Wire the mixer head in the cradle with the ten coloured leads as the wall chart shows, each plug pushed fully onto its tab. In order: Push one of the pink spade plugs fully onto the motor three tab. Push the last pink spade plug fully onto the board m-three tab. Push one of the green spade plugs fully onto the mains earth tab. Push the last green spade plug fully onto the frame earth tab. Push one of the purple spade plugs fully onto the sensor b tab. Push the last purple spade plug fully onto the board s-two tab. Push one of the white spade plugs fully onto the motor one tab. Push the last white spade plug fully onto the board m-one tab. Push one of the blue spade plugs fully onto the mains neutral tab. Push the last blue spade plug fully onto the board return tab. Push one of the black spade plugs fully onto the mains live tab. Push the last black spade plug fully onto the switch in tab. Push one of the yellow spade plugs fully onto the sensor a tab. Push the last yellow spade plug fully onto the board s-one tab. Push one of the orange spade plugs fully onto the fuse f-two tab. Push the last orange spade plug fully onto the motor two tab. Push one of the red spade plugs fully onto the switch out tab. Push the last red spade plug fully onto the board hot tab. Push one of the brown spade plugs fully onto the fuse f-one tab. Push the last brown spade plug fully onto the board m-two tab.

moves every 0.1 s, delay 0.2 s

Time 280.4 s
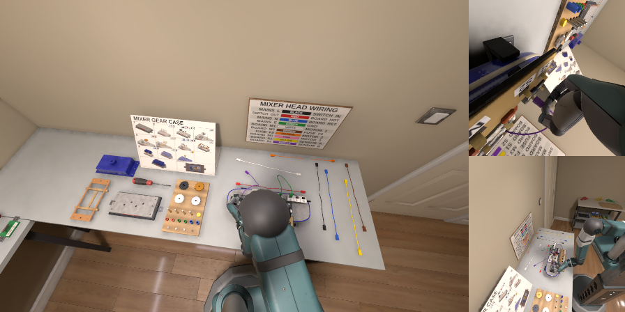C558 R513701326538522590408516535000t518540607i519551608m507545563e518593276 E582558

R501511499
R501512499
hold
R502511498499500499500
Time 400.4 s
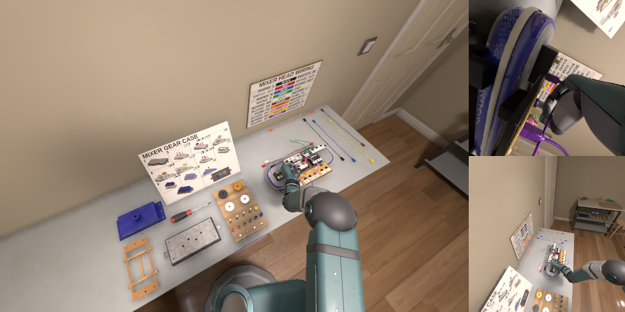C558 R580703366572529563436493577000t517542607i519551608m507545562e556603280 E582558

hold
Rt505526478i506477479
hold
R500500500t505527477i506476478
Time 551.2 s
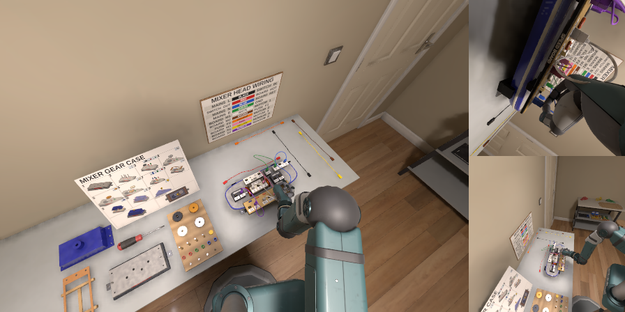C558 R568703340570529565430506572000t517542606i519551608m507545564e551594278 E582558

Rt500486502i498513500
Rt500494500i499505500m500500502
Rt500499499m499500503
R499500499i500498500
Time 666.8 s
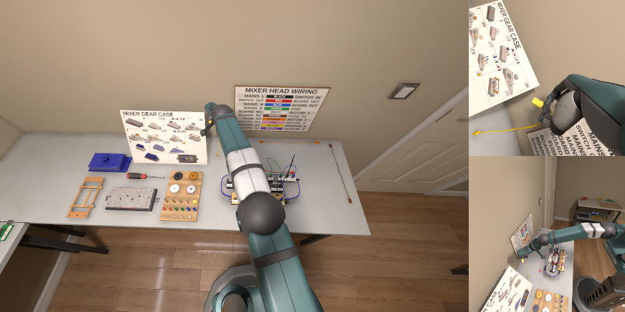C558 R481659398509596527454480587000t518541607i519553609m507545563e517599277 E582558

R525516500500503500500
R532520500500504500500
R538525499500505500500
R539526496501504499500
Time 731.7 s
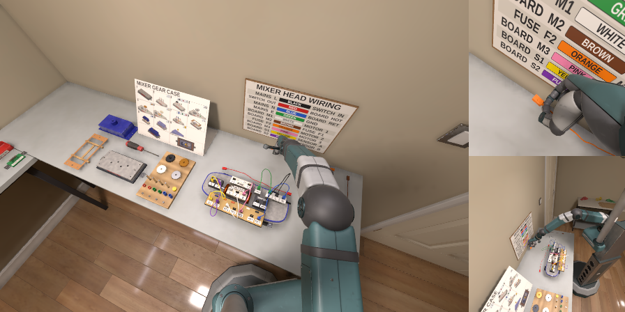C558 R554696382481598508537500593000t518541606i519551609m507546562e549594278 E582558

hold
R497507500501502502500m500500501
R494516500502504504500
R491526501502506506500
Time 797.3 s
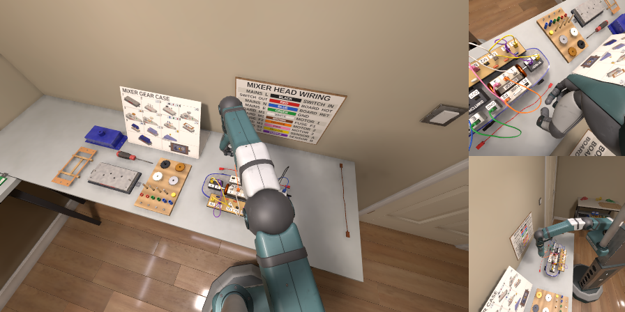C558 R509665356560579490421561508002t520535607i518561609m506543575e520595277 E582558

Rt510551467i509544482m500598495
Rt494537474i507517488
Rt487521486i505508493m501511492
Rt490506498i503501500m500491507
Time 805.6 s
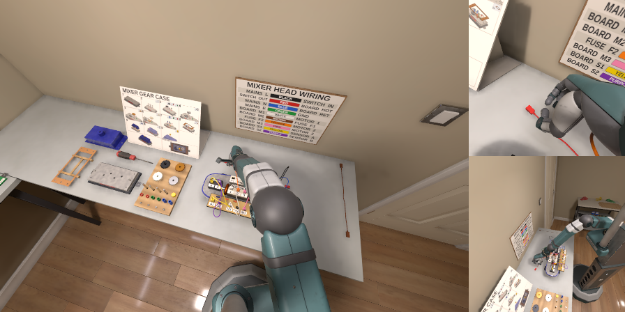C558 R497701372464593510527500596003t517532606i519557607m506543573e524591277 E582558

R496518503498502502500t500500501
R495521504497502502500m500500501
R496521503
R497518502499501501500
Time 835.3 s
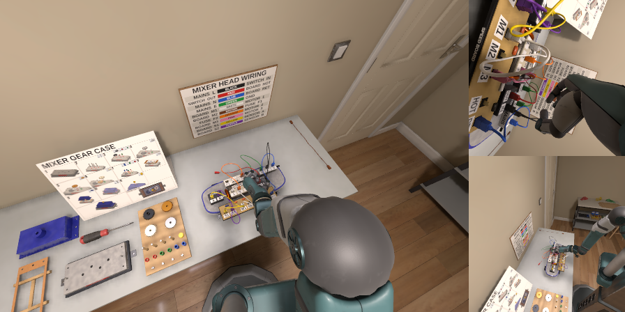C558 R529668334548550572417499556009t517530607i518564608m506544574e532557259 E582558

R489479505487514525500
R488483506488514523500
R488486506490513521500
R489487506491513519500
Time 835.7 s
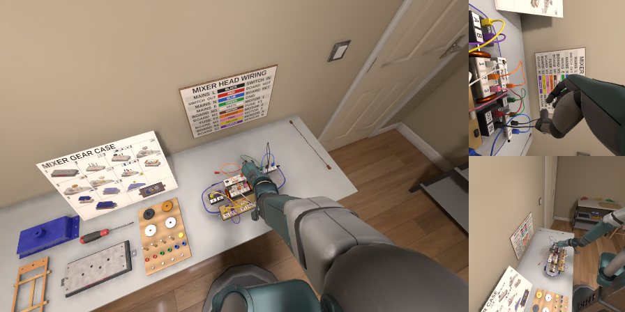C558 R525658334537578551433484573008t517530607i518564608m506544574e533544244 E582558

R491488505492511516500
R492490504493510514500
R493492503494509511500
R494494503495507509500
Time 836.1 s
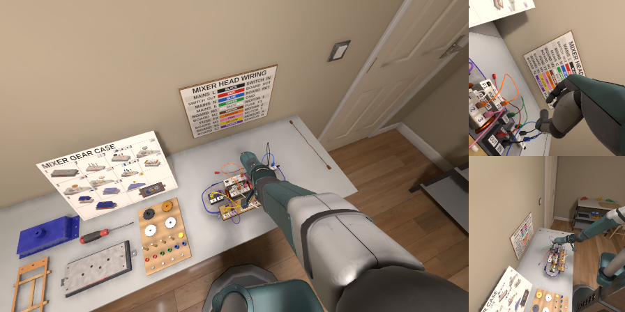C558 R520653336522591535453479586008t517530607i518564608m506544574e533541240 E582558

R496496502497506507500
R497497501498504505500
R499498500
hold
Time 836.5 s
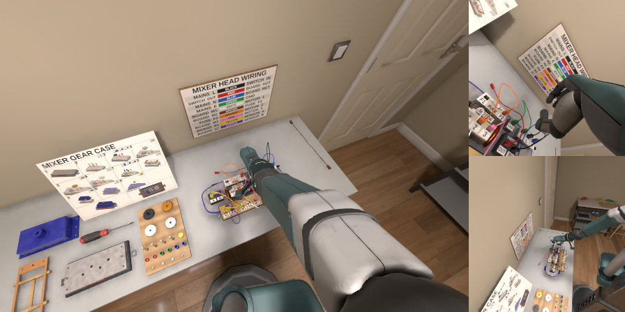C558 R517651337512596526465479591008t517530607i518564608m506544574e533540239 E582558

R500500500500500500500
hold
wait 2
R492504505499500502500t500502499i500497499
R483509511497500503500t501511495i502489495m500500498
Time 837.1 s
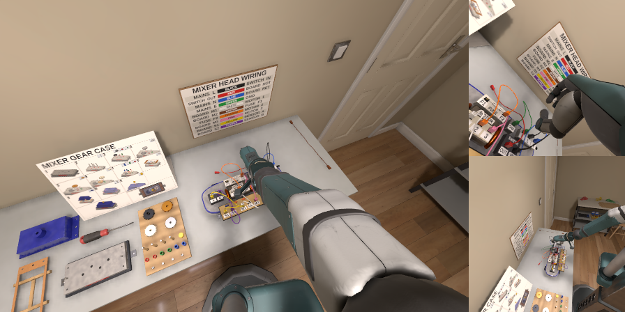C558 R517650337512596526465479592008t517530607i518564608m506544574e533540239 E582558

R473514518496501505500t501504498i501496498m499500500
R465518523495501506500t501513494i502489494m500500498
R459520526494501507500t500498501i500500501m500500501
R455522528493502508500t501506497i502492497m500500499
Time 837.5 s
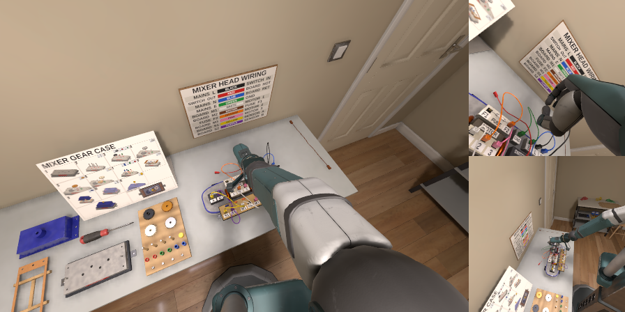C558 R509655342507597521467482593000t518537604i519557605m506543573e530544244 E582558

R455523528493503508500t499494503i498506504m500500502
R456526528493504508500t499495504i498505504
R461533525491508509500t499495504i498506504
R469541520489512510500
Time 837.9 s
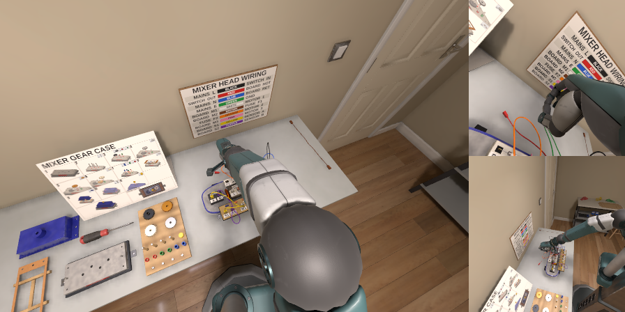C558 R490665354497599511472489595000t518539603i520555605m506543573e523556256 E582558

R483549512487517511500i500501500
R497554505487520511500
R508551500490517509500
R514545497494513505500
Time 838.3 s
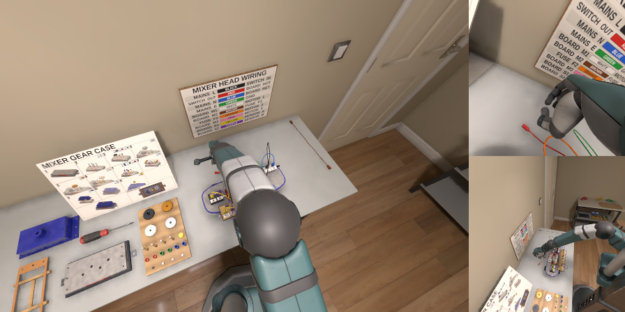C558 R479683360483598495492504600001t518535607i518559608m506543574e516574268 E582558

R517535496498508503500
R516527496500504501500
R513519496
R509513497500501500500
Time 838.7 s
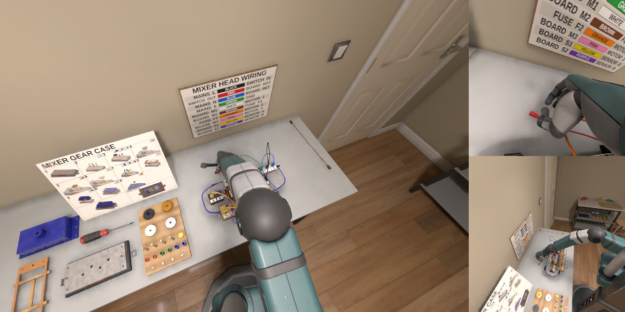C558 R485702359475596490509512599001t518535607i518559608m506543574e517588274 E582558

R505506499
hold
hold
hold
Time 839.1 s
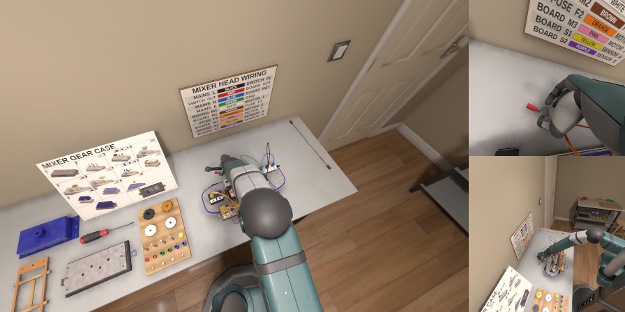C558 R487706358475596491510512599001t518535607i518559608m506543574e518590275 E582558

R499506499500501501500
R497512499
R497515500500501501500
R498515500
R500513499
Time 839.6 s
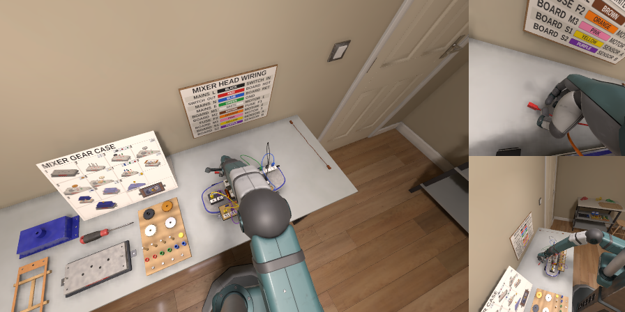C558 R487708358474596491511512599001t518535607i518559608m506543574e517592275 E582558

R500509500
hold
hold
hold
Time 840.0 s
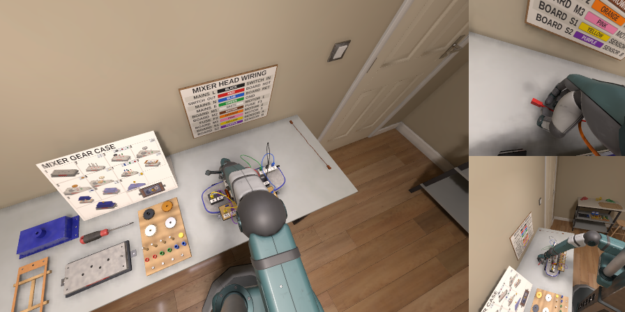C558 R486714358473596491511512599001t518535607i518559608m506543574e517596276 E582558

hold
R499500500
R498500499t500505500i500495500
hold
Ri501495500
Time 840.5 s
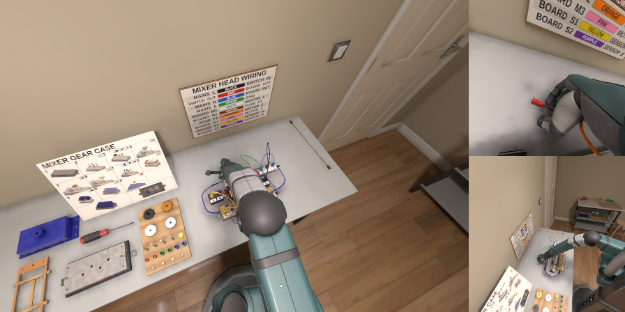C558 R486714358473596491511512599001t518535607i518559608m506543574e517597276 E582558

Rt500503500i501495500
Rt500503500i501495500
Rt500504500i501495499
Rt500505499i501494498
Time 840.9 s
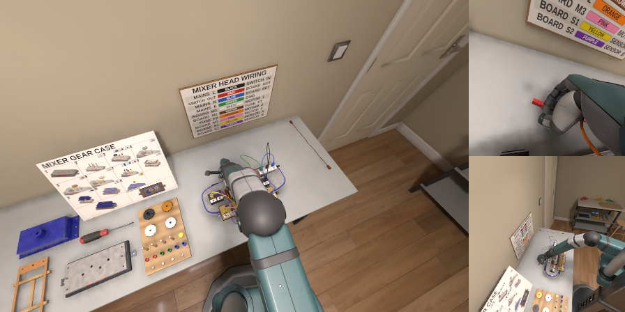C558 R486714358473596491511512599000t518539607i519554608m506543574e517596276 E582558

Rt501506496i501494496
R500500500t502517488i503484488m500500497
Rt504526479i505477479
Rt504525480i505477480m500500497
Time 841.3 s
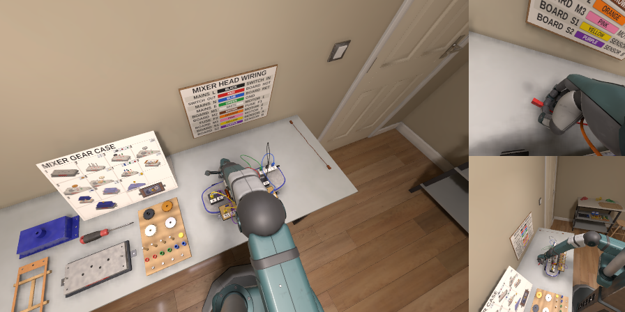C558 R486714358473596491511512599000t518540608i520552609m506543574e517596276 E582558

Rt504525480m500500497
Rt503522484i505480484m500500497
R500498500t503518487i504483487m500500497
R500492502t502514490i503486490m500500497
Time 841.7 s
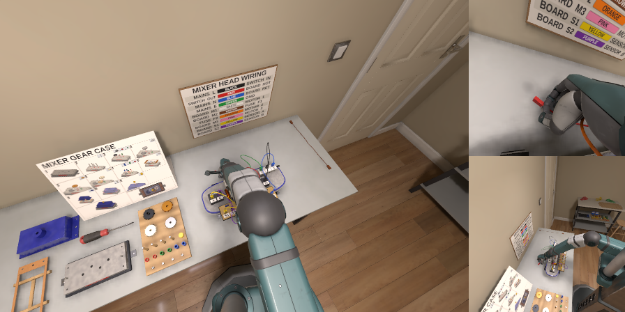C558 R486714358473596491511512599000t518541607i519552609m506544571e517596276 E582558

R500483504m500500497
R500474508500501500500m500500497
R499469511m500500497
R499468513t502516490m500500497
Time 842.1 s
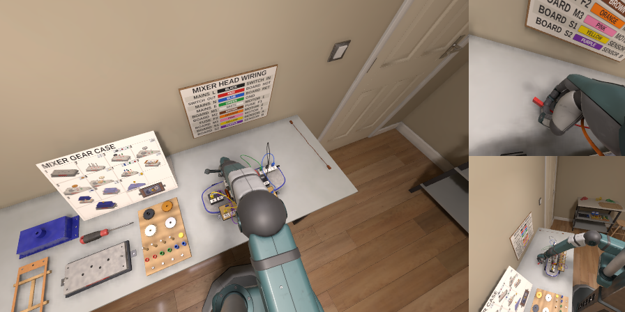C558 R486711359473596491511512599000t518540607i519552609m506544567e517594276 E582558

R499471513t502516489i503485489m500501498
R499476512t502517489
R499479510i503484488m500501499
R499484507t502518488
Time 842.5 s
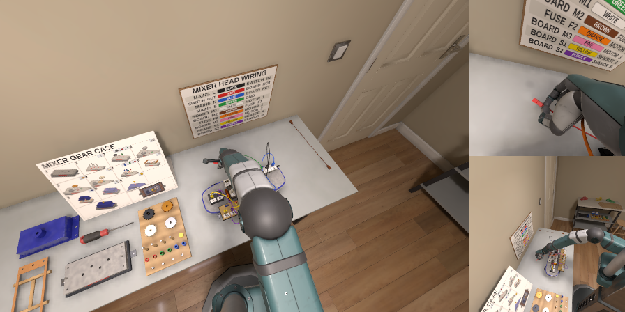C558 R485698364473596491512512598000t518540607i519552609m507544563e518589274 E582558

R499489505i503484488
R500494503
R500498501t502515490i503486490
hold
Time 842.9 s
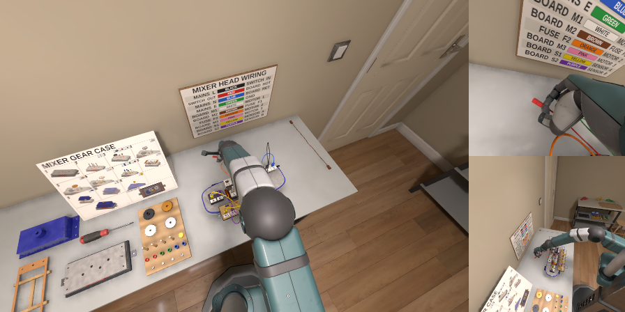C558 R485691368473596491512512598000t518540607i519552609m506545562e518587274 E582558

hold
hold
Rt502516490
Rt502516489i503485489
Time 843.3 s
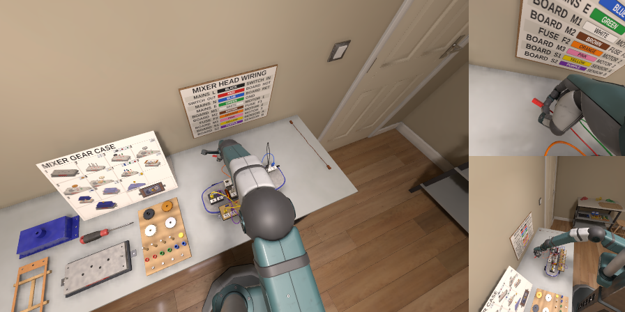C558 R485690368473596491512512598000t518540607i519552609m507545562e518587274 E582558

hold
Rt502517489
hold
Ri503485489
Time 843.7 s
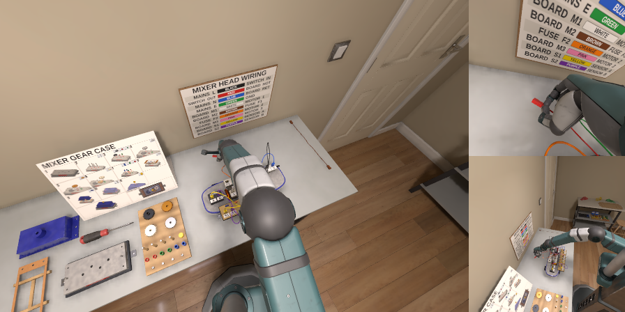C558 R485690368473596491512512598000t518540607i519552609m507545562e518587274 E582558

Rt502515490i503486490
R502493500502498499500
R504484500505495497500
R507472499509490495500
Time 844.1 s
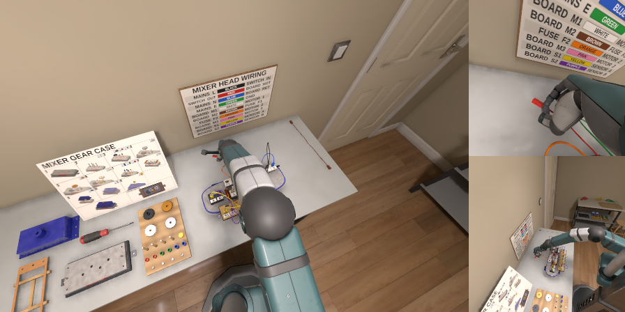C558 R485690368473596491512512598000t518540607i519552609m507545562e518587274 E582558

R510462499512486492500t502516490
R514454496515483488500t502517489i503485489
R517453491517481485500
R521459482517481483500
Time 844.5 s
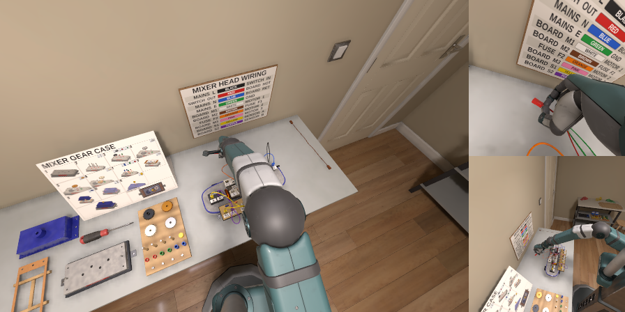C558 R488680368481598500499500600000t518540607i519552609m507545562e520577270 E582558

R525468472516481481500t503520486i504482486
R528477464514482479500t503522484i504480484
R529486457512483478500t504524481i505478481
R531492454511484478500t504526479i506476479
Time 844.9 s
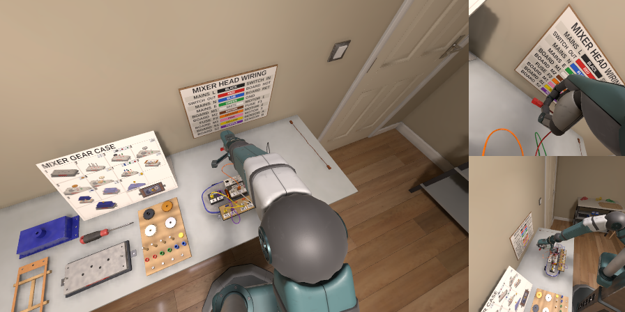C558 R498662362502597523469479593000t518540607i519552609m507545562e524559260 E582558

R532496454511485477500t505528477i507475477
R533499456511486476500
R533503460512486475500
R532507466513487474500
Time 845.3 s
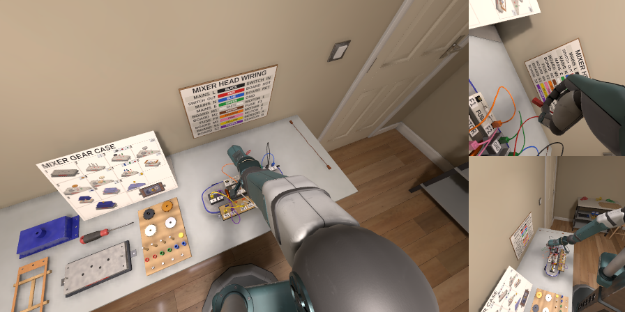C558 R511657344524587543441478578000t518541607i519551608m507545562e529547248 E582558

R530511471513489474500
R528514477512491475500
R526517481511493477500
R523519485510495481500
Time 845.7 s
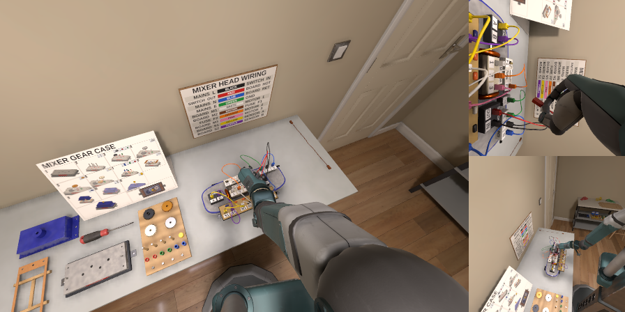C558 R525659330543563565421491561000t518541607i519552608m507545562e532544245 E582558

R519520488508497485500t504524481i506478481
R514518492505499490500t503521485i505481485m500501498
R508515495502500495500t502517488i504484488
R504510497t502514490i503487490
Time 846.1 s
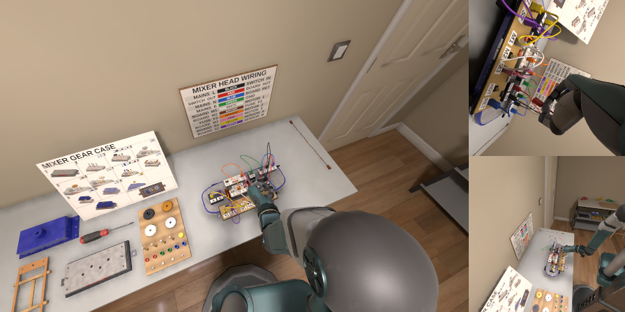C558 R534665323552539576416506554000t518541607i519552608m507545562e533552254 E582558

R502504499m500500501
Ri503486490
hold
R500500500t502515490
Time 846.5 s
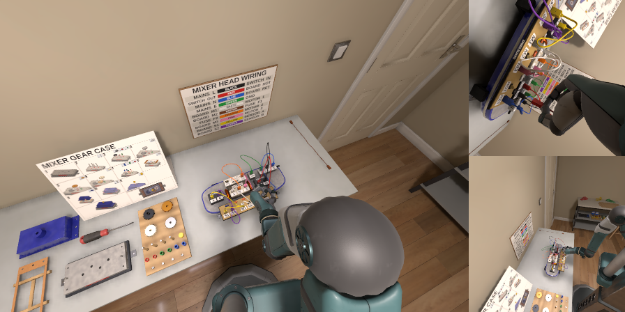C558 R536670322553536577416509554000t518540607i519552609m507546561e534557259 E582558

Rt502516490
Ri503485489
Rt502516489m500499501
Rt502517489
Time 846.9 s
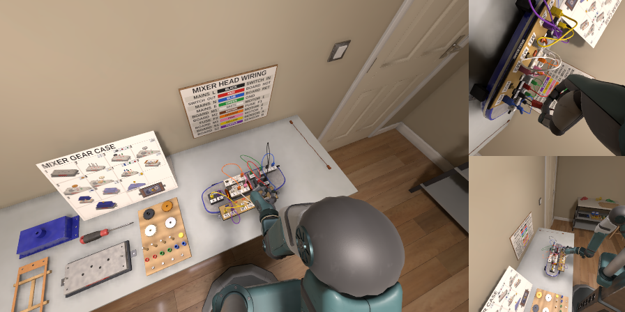C558 R536670322553536577416508554000t518540607i519552609m507546562e534556259 E582558

hold
Rt502517488i503484488
hold
Rt502518488
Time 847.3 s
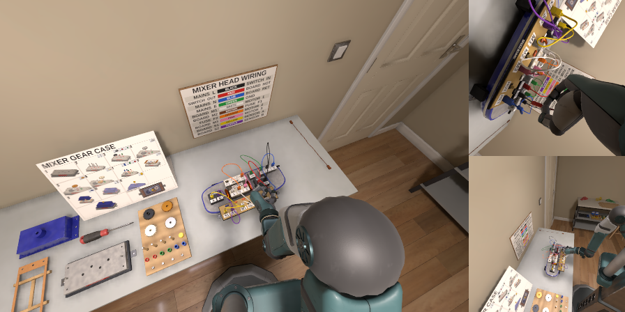C558 R536670322553536577416508554000t518540607i519552609m507545563e534556259 E582558

hold
Rt502519487i503483487
hold
Ri504482487
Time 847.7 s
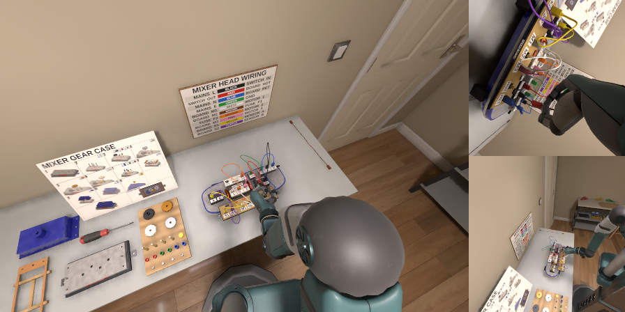C558 R536670322553536577416508554000t518540607i519552609m507545563e534556259 E582558

Ri504482486
Rt503520486
hold
Rt503521485i505481485
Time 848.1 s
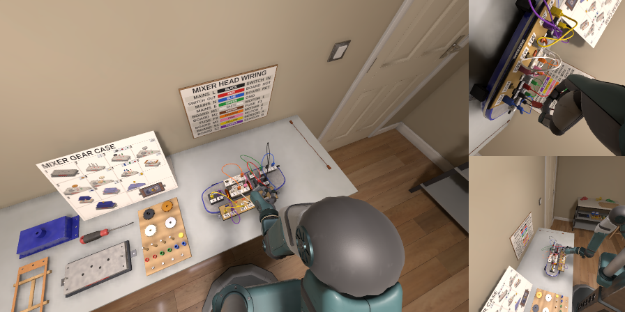C558 R536670322553536577416508554000t518540607i519552609m507545563e534556259 E582558

hold
Rt503522484i505480484
hold
R500502500498501503500t503523483i505479483
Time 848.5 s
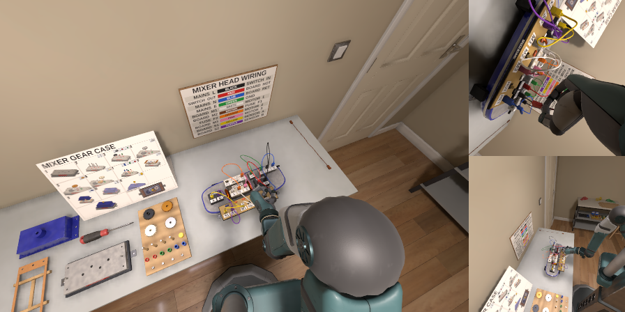C558 R536670322553536577416508554000t518540607i519552609m507545563e534556259 E582558

R500504500494503506500
R501505500491505510500t503523482i505479482
R501507500489507512500t504524481i506478481
R500510500489507512500
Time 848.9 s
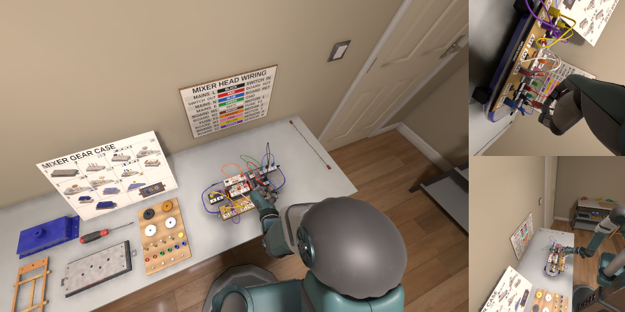C558 R536671322553541574417507555000t518541607i519552609m507545563e534556258 E582558

R500511500491506510500t504525480
R500511500494504506500i506477480
R500510500497502503500
R500508499t504526479i506476479
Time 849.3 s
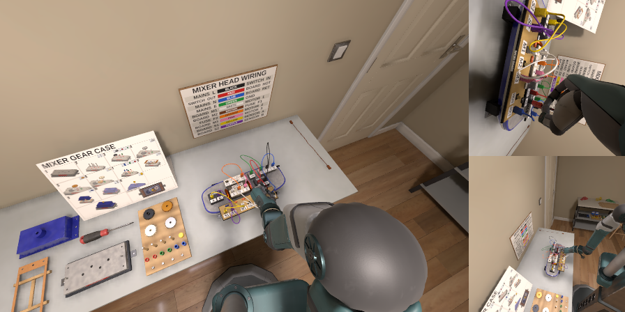C558 R537675322551560562422502562000t518541607i519552608m507545563e535553256 E582558

R499506500t504526478
Ri506476478
R500501500t505527477
Ri507475477
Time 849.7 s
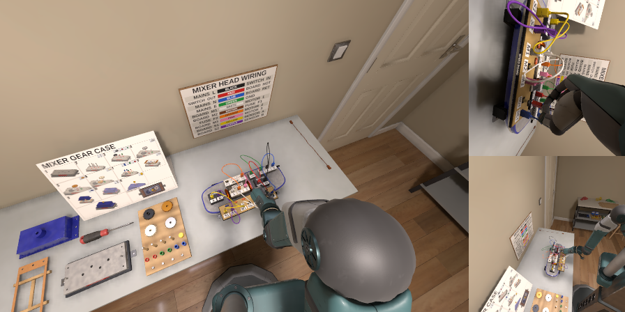C558 R537679321551563559423502564000t518541607i519552608m507545563e535556258 E582558

hold
hold
hold
R500503500
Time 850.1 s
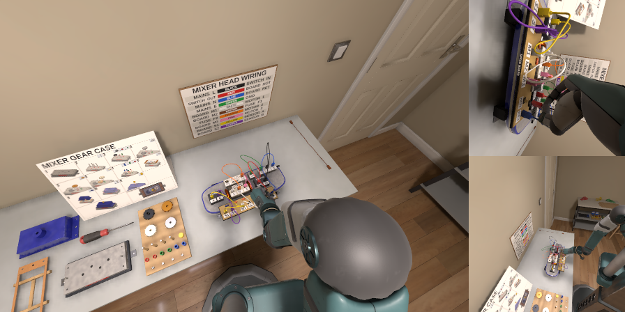C558 R537679322551563559423502564000t518541607i519552608m507545563e535556258 E582558

R501505500
R501504500
hold
R500503499
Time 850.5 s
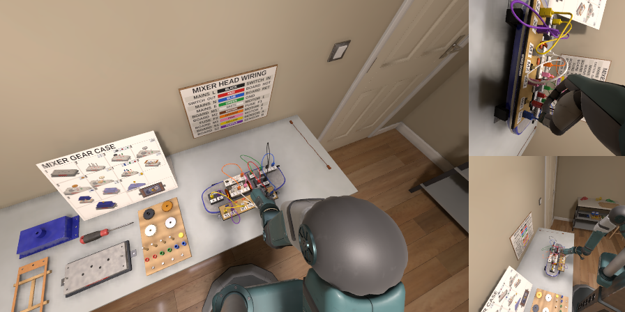C558 R537681322551563559423502564000t518541607i519552608m507545563e535557259 E582558

R500505499
R500506500
R500505500
hold
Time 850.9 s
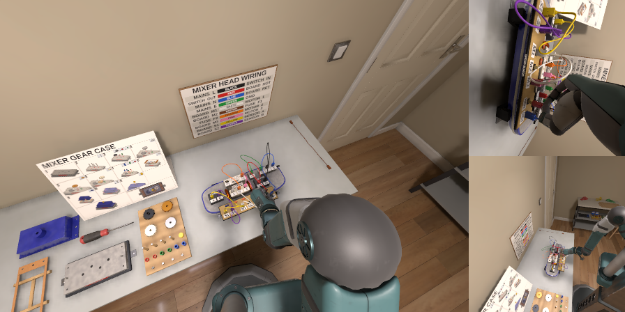C558 R537682321551562559423502564000t518541607i519552608m507545563e535558260 E582558

hold
hold
R500503500
R501505500
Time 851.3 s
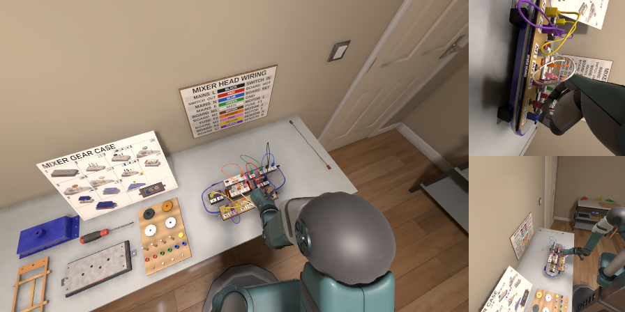C558 R537683322551562559423502564000t518541607i519552608m507545563e535559261 E582558

R501506500
R501507500
hold
R501507500499500500500
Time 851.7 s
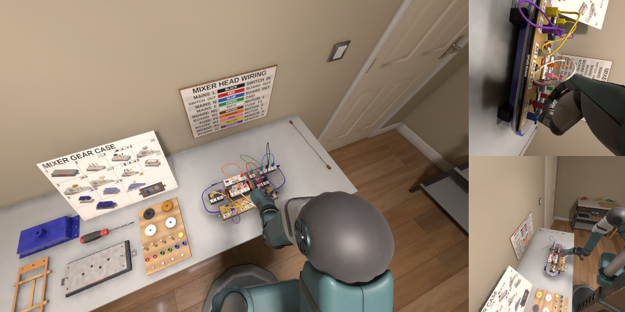C558 R537683322551562560423502564000t518541607i519552608m507545563e535560262 E582558

hold
hold
R500507500
R499507500
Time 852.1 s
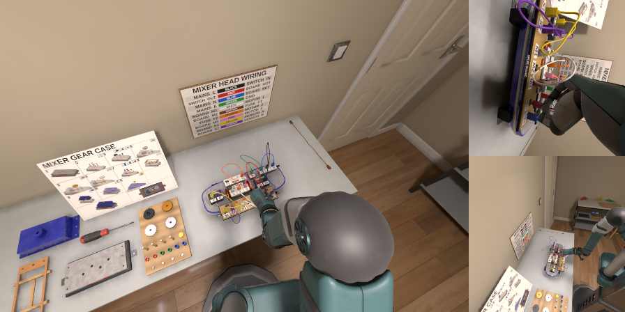C558 R537683322551562559423502564000t518541607i519552608m507545563e535559262 E582558

hold
hold
R503505501
R504505501
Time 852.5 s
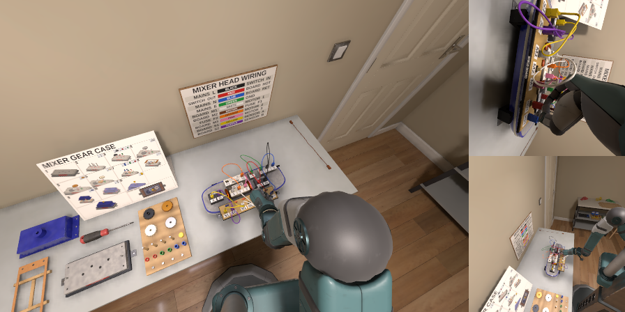C558 R536684322551563559423502564000t518541607i519552608m507545563e535560262 E582558

R503505501
hold
R500505500
R498505499
